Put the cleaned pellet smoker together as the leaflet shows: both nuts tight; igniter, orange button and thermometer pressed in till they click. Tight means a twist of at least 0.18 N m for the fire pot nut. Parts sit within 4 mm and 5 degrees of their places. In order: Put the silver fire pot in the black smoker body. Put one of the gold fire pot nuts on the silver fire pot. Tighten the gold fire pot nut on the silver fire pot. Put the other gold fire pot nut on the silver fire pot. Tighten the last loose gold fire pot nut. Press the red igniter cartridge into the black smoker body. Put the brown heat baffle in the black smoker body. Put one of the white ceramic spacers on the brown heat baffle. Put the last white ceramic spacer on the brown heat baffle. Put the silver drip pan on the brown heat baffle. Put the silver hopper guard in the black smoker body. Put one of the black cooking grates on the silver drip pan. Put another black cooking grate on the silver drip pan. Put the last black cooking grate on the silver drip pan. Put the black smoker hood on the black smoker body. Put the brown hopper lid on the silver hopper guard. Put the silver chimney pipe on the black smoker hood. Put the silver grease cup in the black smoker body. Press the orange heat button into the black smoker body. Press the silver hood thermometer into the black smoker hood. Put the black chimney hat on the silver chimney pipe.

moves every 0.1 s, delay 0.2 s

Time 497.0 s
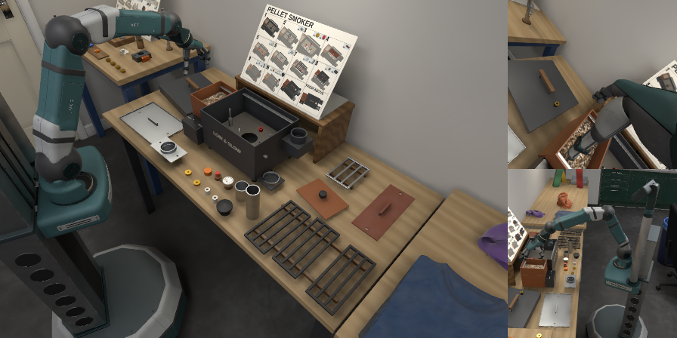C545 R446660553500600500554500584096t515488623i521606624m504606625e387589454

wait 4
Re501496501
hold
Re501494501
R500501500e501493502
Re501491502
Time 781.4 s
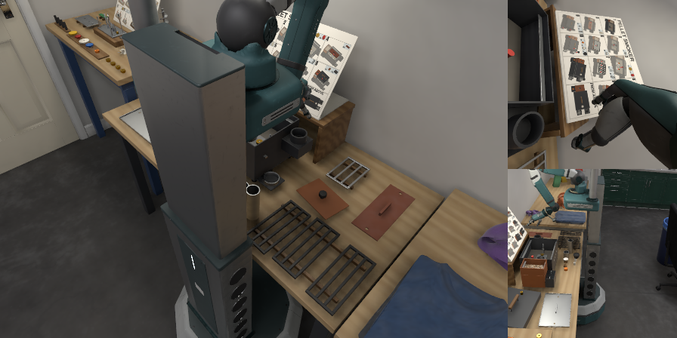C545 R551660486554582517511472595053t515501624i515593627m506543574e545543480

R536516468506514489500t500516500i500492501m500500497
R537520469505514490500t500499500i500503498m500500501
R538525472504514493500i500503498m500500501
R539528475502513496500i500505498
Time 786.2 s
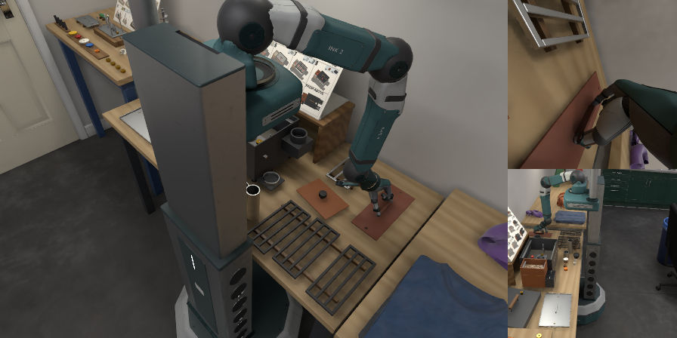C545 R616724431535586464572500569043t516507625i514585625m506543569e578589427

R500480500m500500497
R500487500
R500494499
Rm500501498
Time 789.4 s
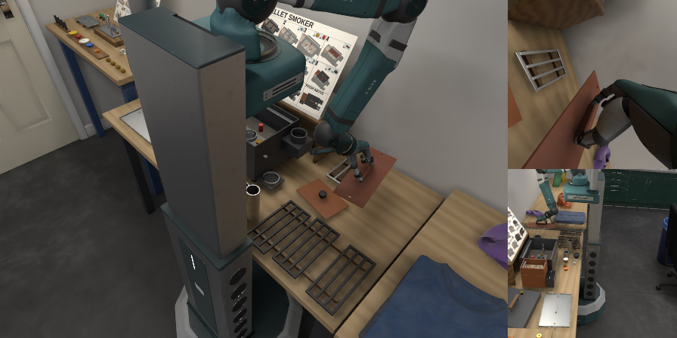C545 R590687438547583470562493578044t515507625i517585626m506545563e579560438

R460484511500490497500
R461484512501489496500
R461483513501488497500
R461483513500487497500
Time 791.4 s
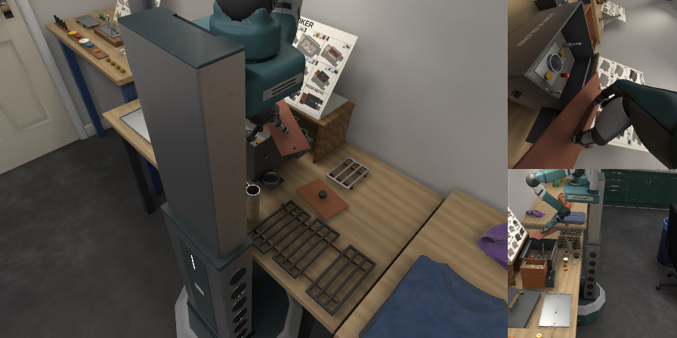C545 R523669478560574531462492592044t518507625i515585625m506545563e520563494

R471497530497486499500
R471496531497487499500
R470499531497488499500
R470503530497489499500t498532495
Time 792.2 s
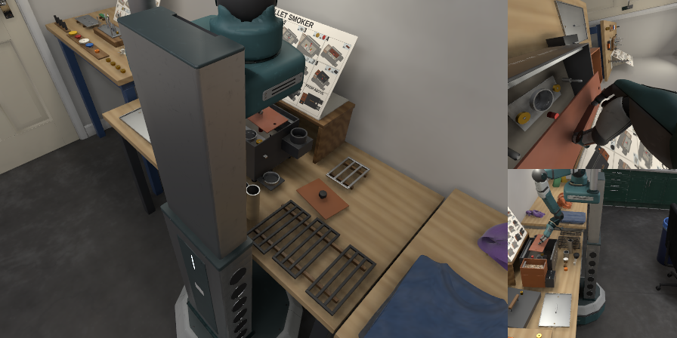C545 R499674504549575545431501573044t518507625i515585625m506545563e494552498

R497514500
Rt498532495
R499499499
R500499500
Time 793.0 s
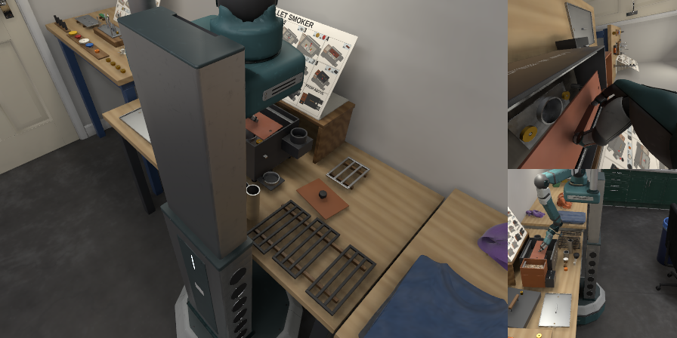C545 R497684506547576545429502571044t517507625i515585625m506545563e493559497

hold
hold
R500500499
R500502499499501501500t498532495
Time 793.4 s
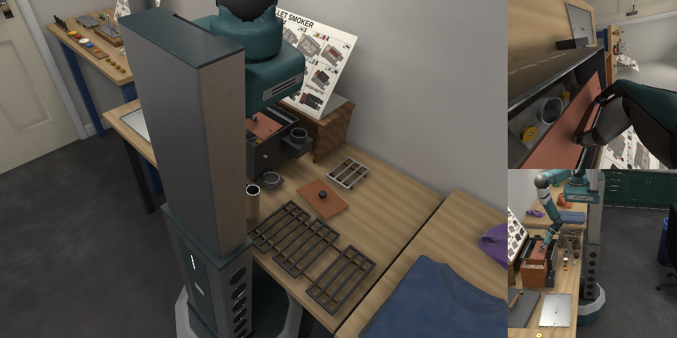C545 R497683506547576545429502571044t516507625i515585625m506545563e493559497

R501504500
R501504500
R500504499
R500504498
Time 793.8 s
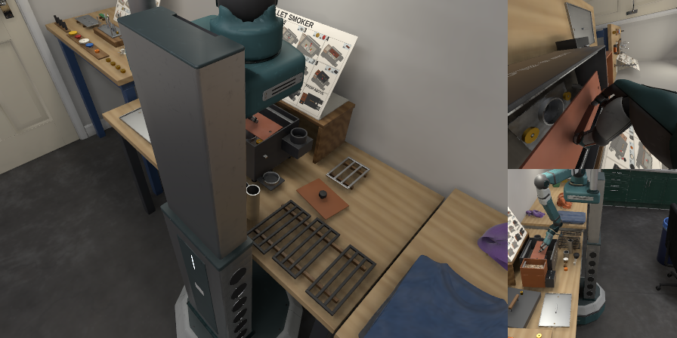C545 R497685506547576544430502571044t515507625i515585625m506545563e493560497

R500504499
R500504500
R500505499
R500505499
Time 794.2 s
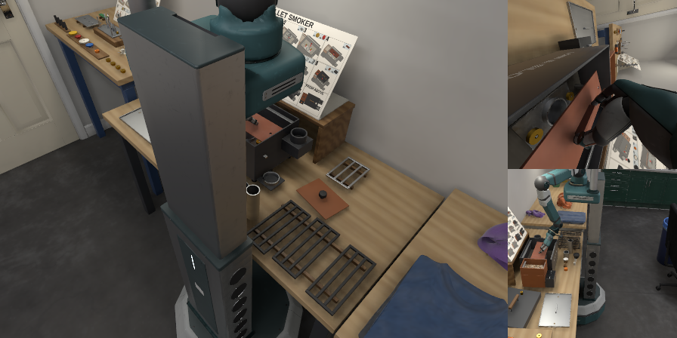C545 R497687506547576544430502571044t515507625i515585625m506545563e493562497

R500504499
R500504499
R500504499
R500504499
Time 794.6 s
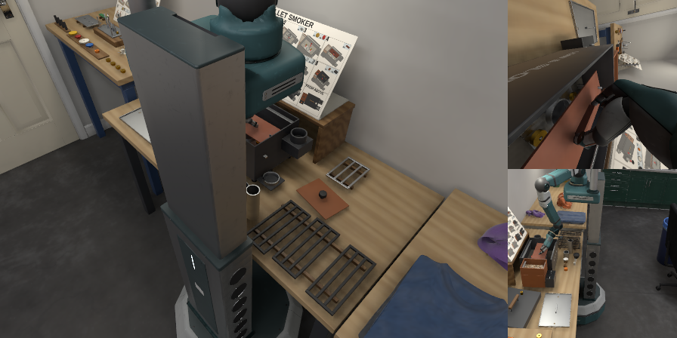C545 R497690506547576544430502571044t515507625i515585625m506545563e493564496

R500504500
R500504499
R500504499
R500504500
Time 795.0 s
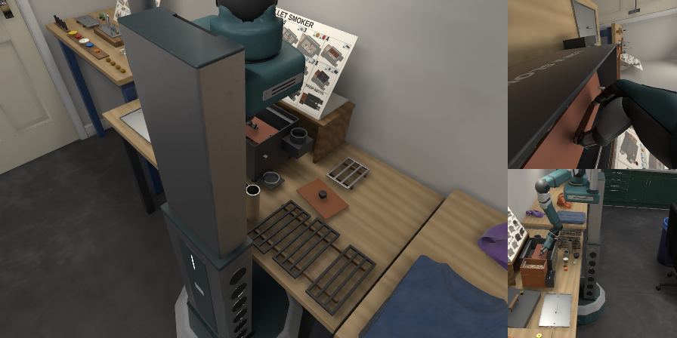C545 R497693506547576544430502571044t515507625i515585625m506545563e493567496

R500504500
R500504499
R500504499
R500505499
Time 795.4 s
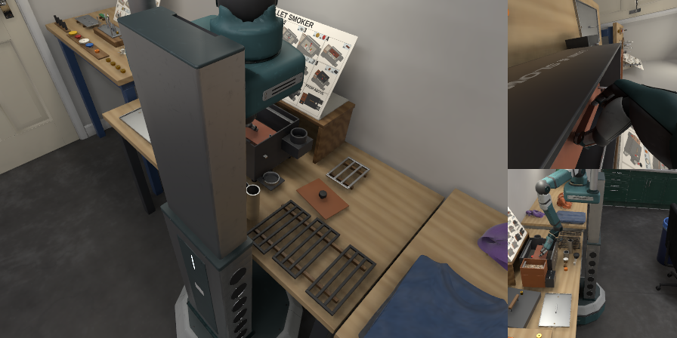C545 R497695506547576544430502571044t515507625i515585625m506545563e493569496

R500505499
R500504499
R500503499
R500502500
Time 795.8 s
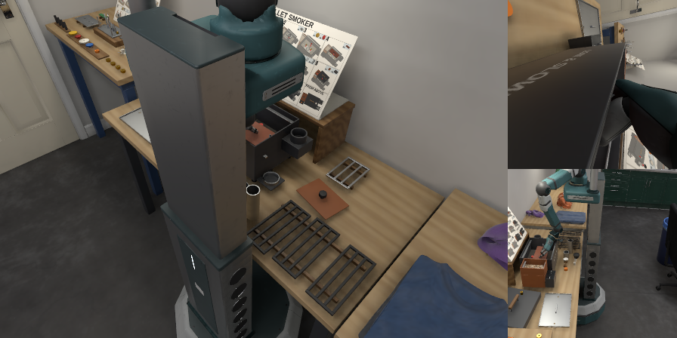C545 R497698506547576544430502571044t515507625i515585625m506545563e493572495

R500500500
hold
hold
R501501500t500516499i502484499
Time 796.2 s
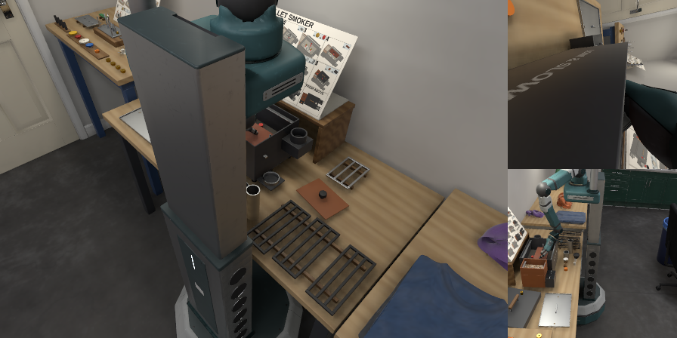C545 R497699506547576544430501571044t515507625i514585625m506545563e493572495

Rt500501500i501500500
R500500499t500498500i500502500
Rt500496500i500504500
Rt500495500i500506500m500499503
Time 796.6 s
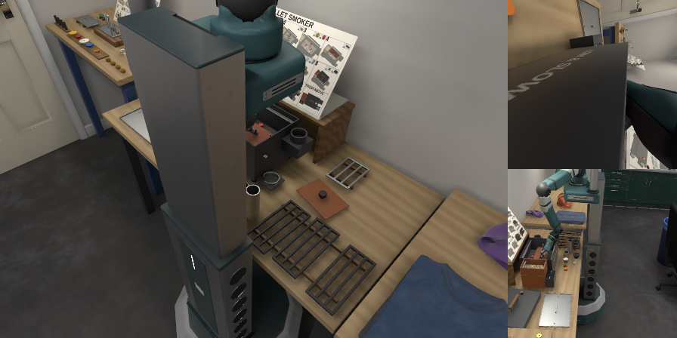C545 R497699506547576544430501571046t515506624i515587625m506545563e493573495

Rt500495500m500499506
Rt500498500
Ri501500500m500500506
Rm500500505
Rm500499505
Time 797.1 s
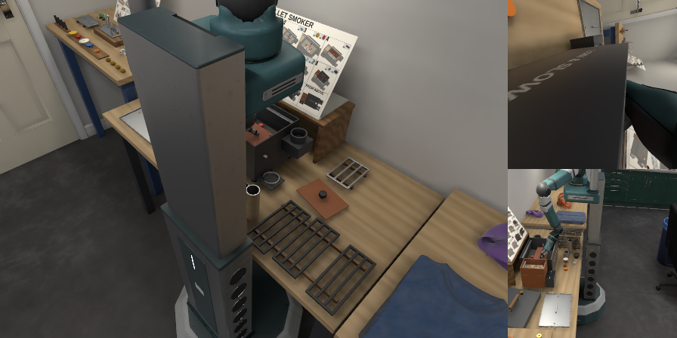C545 R497699505547576544430502571054t515500624i514593625m506544568e493573495

R500494500
R501483500
R501475501
R500473500
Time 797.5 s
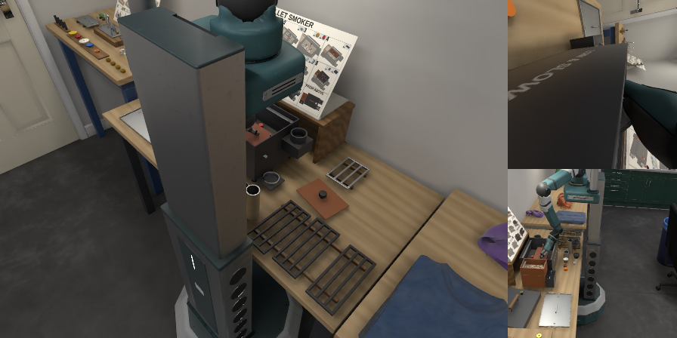C545 R497698505547576544430502571052t515501624i515592625m506543574e493572495

R500476500
R501481500
R501488500
hold
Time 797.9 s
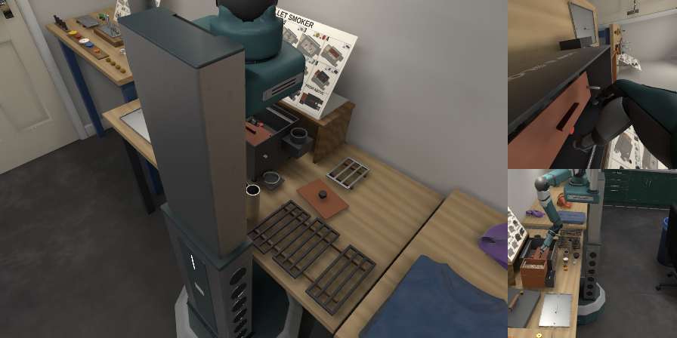C545 R497686505547576544430502571052t515501624i515592625m506543574e493560497

hold
hold
hold
hold
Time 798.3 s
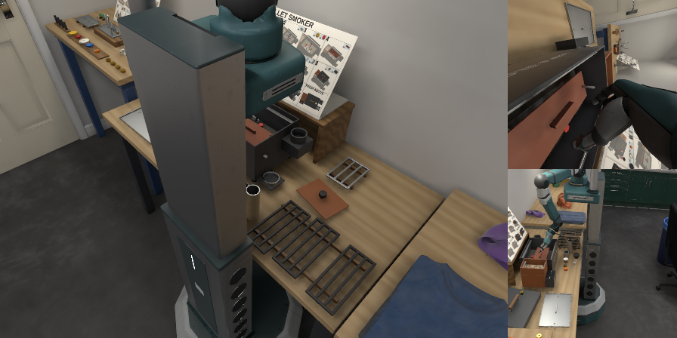C545 R497684505547576544430502571052t515501624i515592625m506543574e493559497

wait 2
R500484500
R500468500
R500462500
R501462500
R501468500
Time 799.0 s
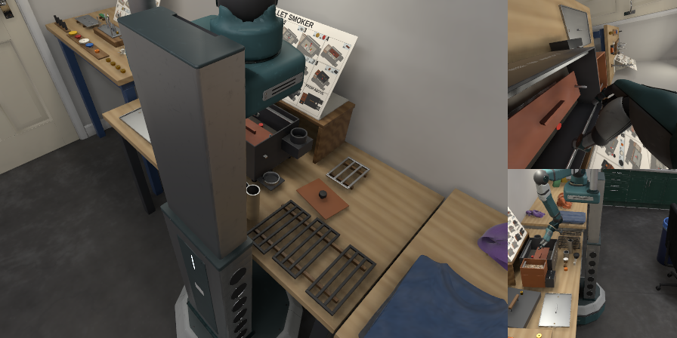C545 R497673506547576544430502571052t515501624i515592625m506543574e493548498

R501478500
R501489500
hold
hold
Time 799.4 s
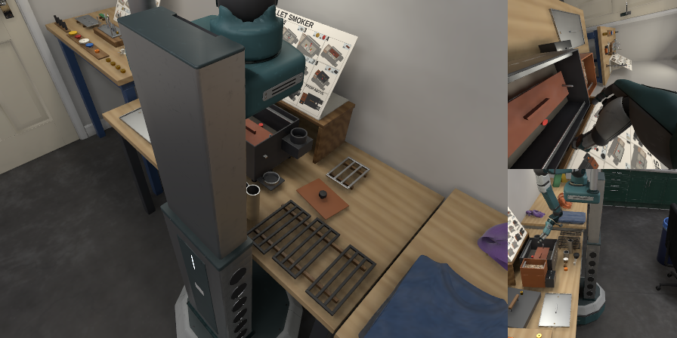C545 R497663505547576544430502571052t515501624i515592625m506543574e493537497

hold
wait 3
B499500498
B496500490
B491500478
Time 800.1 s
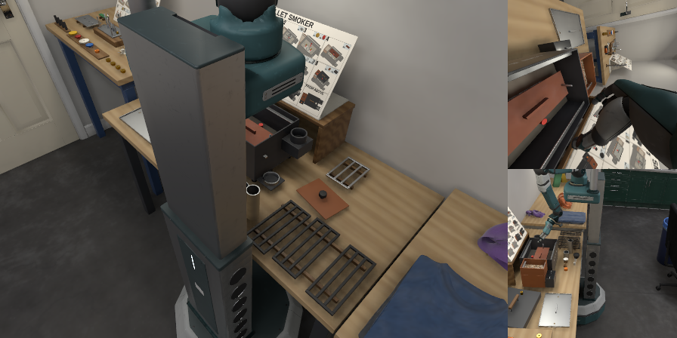C545 R497663506547576544430502571052t515501624i515592625m506543574e493537497

R500499499 B486500466
B481501456
B477501446
R501500500 B474502438
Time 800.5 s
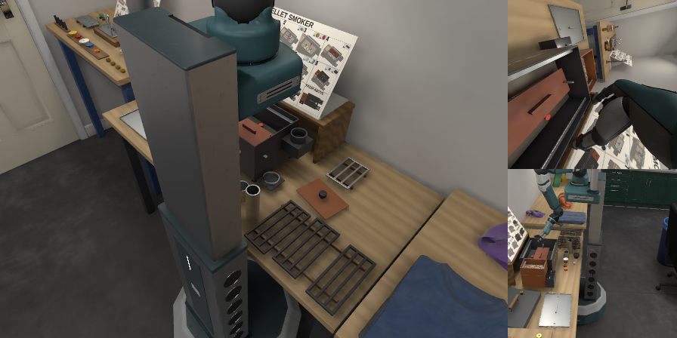C545 R501662502550576541435502576052t515501624i515592625m506543574e497537492

R501500500500501500500 B471502432
B469502427
B467502423
B466503421
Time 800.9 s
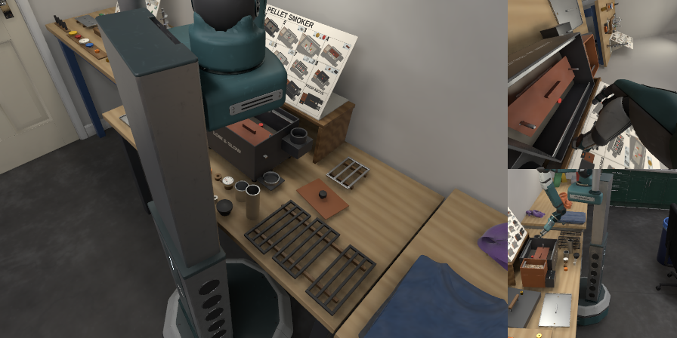C545 R510663492556576532449502586052t515501624i515592625m506543574e503537484

B466503421
B467503423
B468503427
R500500500500500500500 B470502432
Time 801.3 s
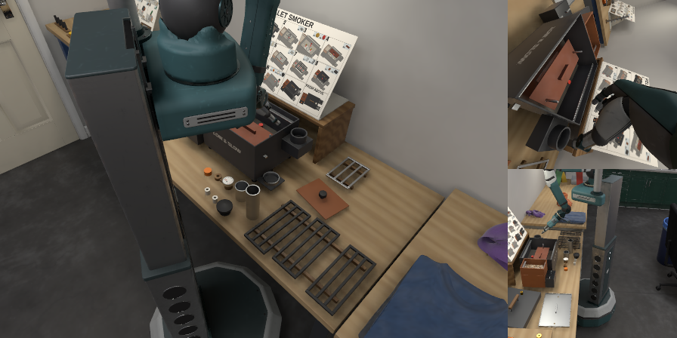C545 R518662475562577518471502596052t515501624i515592625m506543574e510537469

B473502439
B476502446
B480501455
R500500500 B485501466
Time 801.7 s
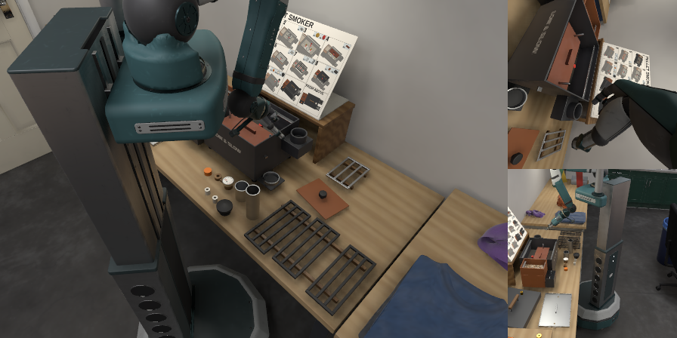C545 R522662457564576503494502600052t515501624i515592625m506543574e513537452

B489501476
B494501487
R500500501 B496501498
B490501508
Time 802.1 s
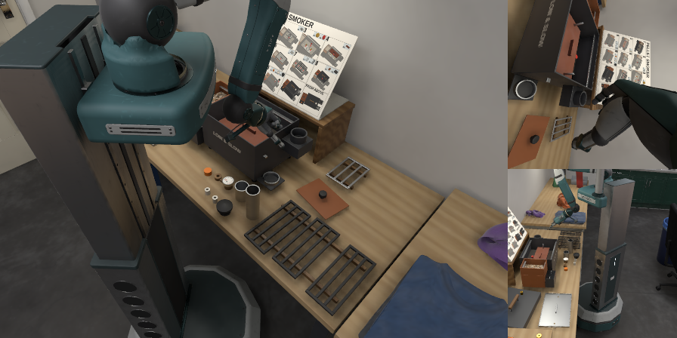C545 R522662450564577497503501600052t515501624i515592625m506543574e513537447

B478500519
B466500531
B455499541
B446498548
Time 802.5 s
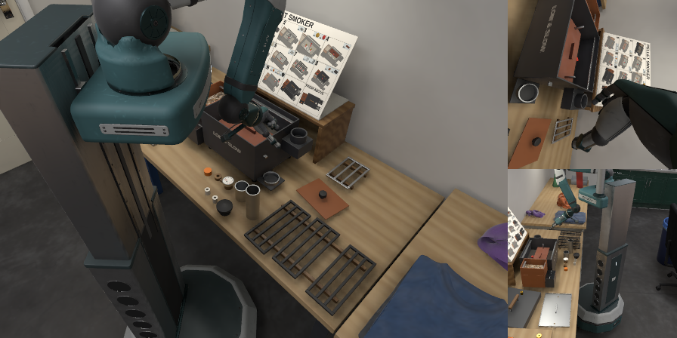C545 R514663453564577499500501600052t515501624i515592625m506543574e501537450

B441497552
B438497555
B437497555
R499500500500499500500 B438497553
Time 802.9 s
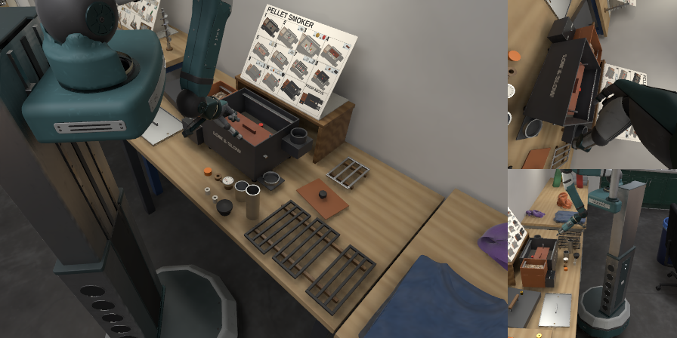C545 R485663461564577507488502599052t515501624i515592625m506543574e476537457

B443497549
R501500499500500500500 B450498542
B460498534
B471499525
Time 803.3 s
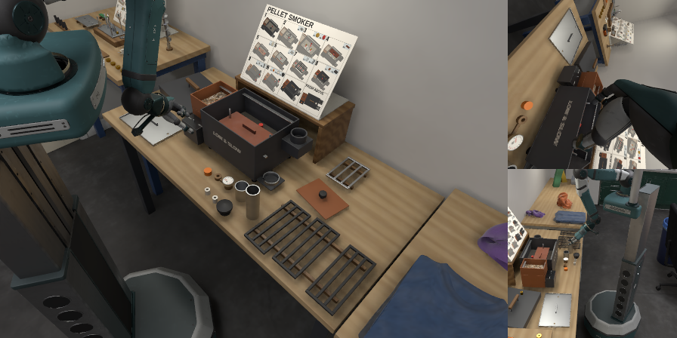C545 R441662467562576518470502596052t515501624i515592625m506543574e430537461

B483499514
hold
hold
hold
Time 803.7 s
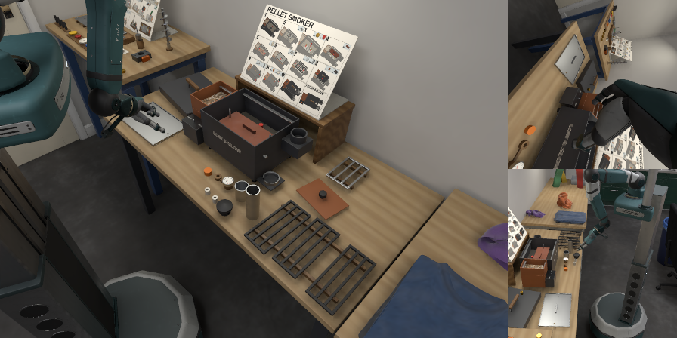C545 R425662467561576522465502593052t515501624i515592625m506543574e418537461

hold
hold
hold
hold
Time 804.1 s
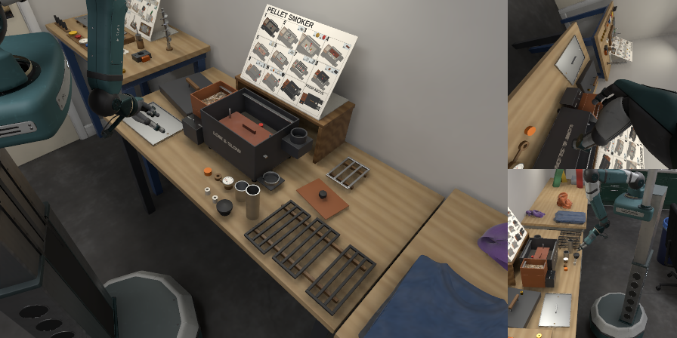C545 R425663467561577522465502593052t515501624i515592625m506543574e418537461

B500500500
R500502500
R500506500e500506500
R500511500e500511500
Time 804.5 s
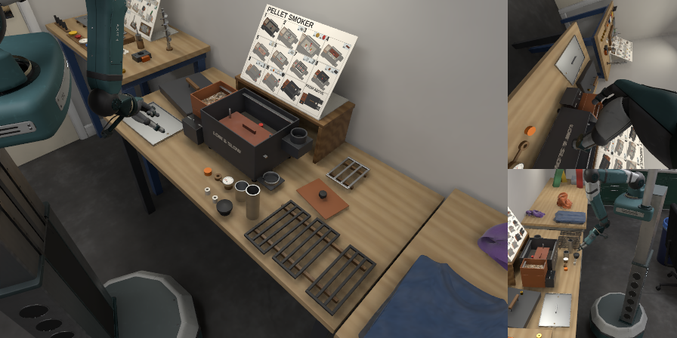C545 R425663467561577522465502594052t515501624i515592625m506543574e418537461

R500516500e500516500
R500520500e500520500
R500524499e500525500
R500525499e500526500
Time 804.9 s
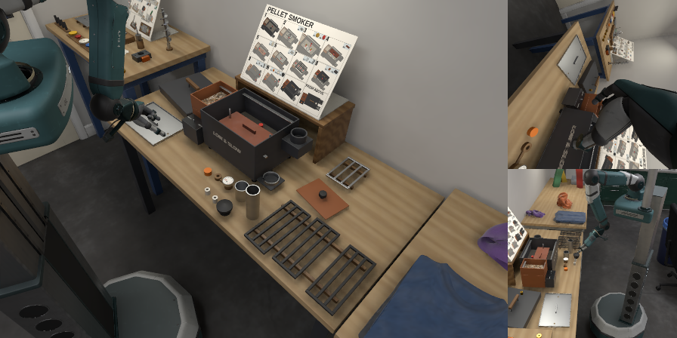C545 R425669467561577522465502594052t515501624i515592625m506543574e418544461

R500524500e500524500
R500523500e500523500
R500522500e500522500
R500521500e500521500
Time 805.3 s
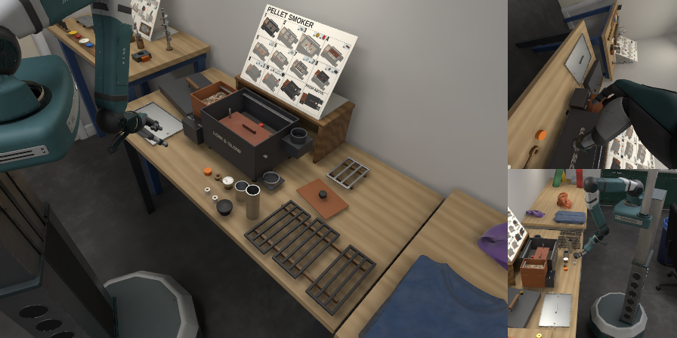C545 R425680467561576522465502594052t515501624i515592625m506543574e418555461

R500521500e500521500
R500521500e500522500
R500518500e500518500
R500517500e500517500
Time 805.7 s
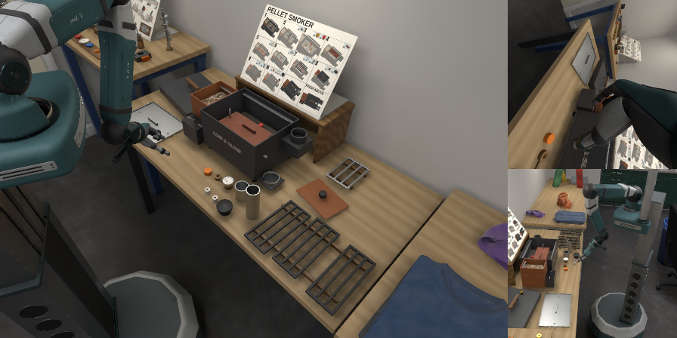C545 R425688467561577522465502594052t515501624i515592625m506543574e418562461

R500517499e500518500
R500516499e500516500
R500516500e500516500
R500517500e500516500
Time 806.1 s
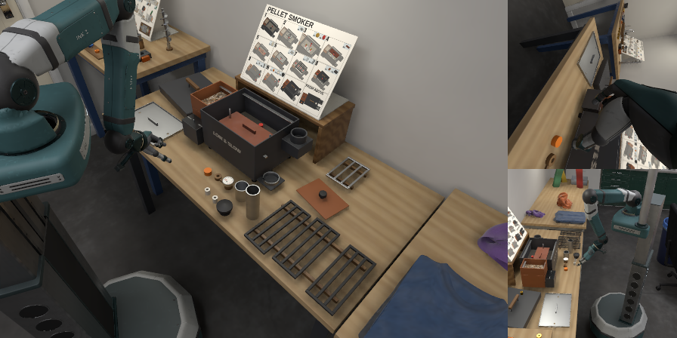C545 R425697467561576522465502594052t515501624i515592625m506543574e418572461

R500519500e500519500
R500519500e500519500
R500518500e500518500
R500517500e500517500
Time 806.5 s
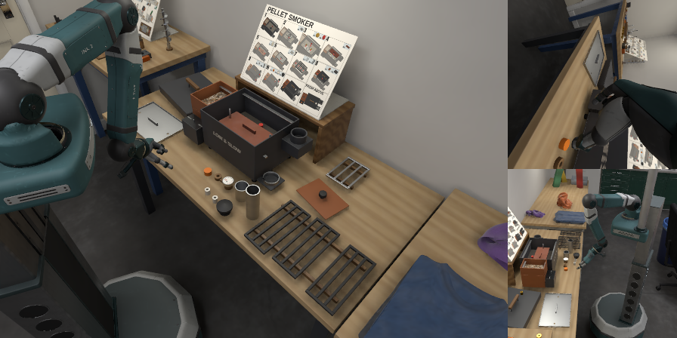C545 R425705467561577522465502594052t515501624i515592625m506543574e418580461

R500517500e500517500
R500516500e500516500
R500516500e500516500
R500513500e500513499
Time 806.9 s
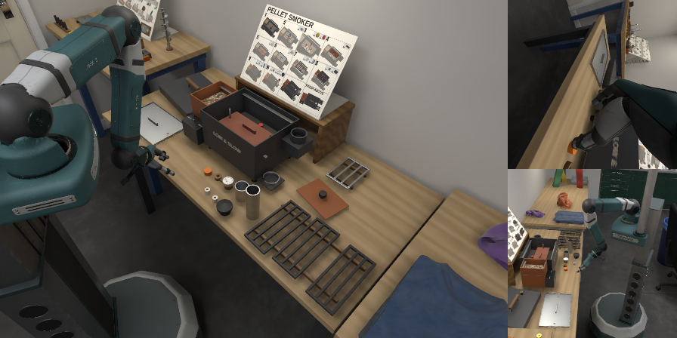C545 R425712467561577522465502594052t515501624i515592625m506543574e418588461

R500509499e500509499
hold
R500500500
hold
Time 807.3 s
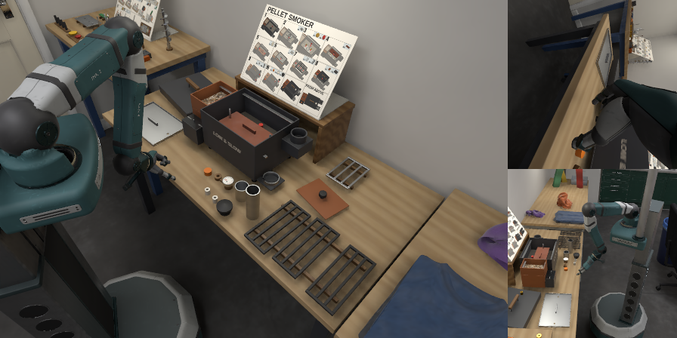C545 R425717467561577521465502594052t515501624i515592625m506543574e418592461

R500501500
hold
R501499499500501500500t501505500i500493500
R505494497500504503500t501511500i500487500
R510490494500509506500t500511500i499487500
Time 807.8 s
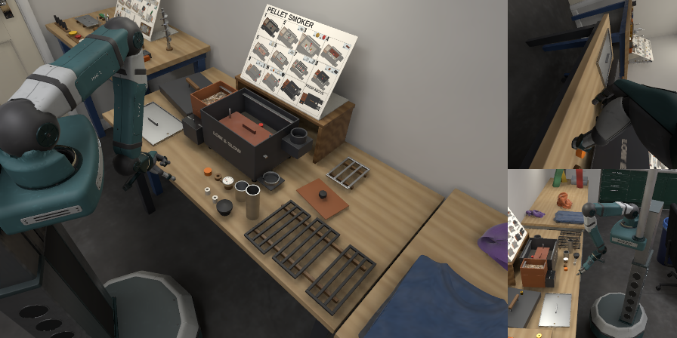C545 R425717467561577521465502594052t515501624i515592625m506543574e418592461

R515494491500512508500t500511500i500488500
R518500490501514509500t500510500i500493500
R519503489501515509500t500509500i500495500
R519503489501516509500t500499500i500499500
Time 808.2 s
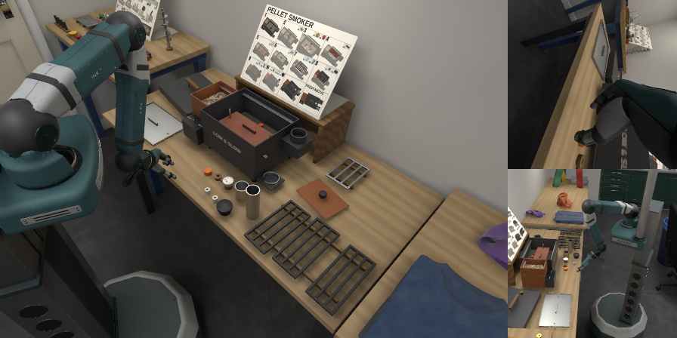C545 R429715464557581515476499597034t515512625i515578625m506543574e422587458

R520501489501516509500t500504499i501491499m500500499
R520499489501516509500t500503500i500497500m500500501
R520497489502516508500
R520496489502516508500t500505499i500496499m500501500
